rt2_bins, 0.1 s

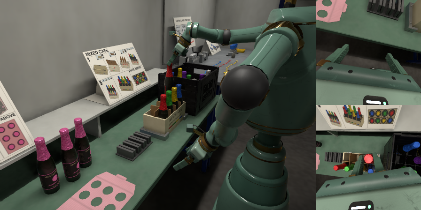R 561 -52 344, 52 15 -84, 27 -96 0, 28. L 280 369 84, 64 0 -77, 0 -100 1, 110. Base. Camera 42 994 610, 45 -79 -41, -87 -50 1

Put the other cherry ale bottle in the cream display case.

0 128 128 123 128 128 128 205 128 128 128 128 128 128 0 128 128 128
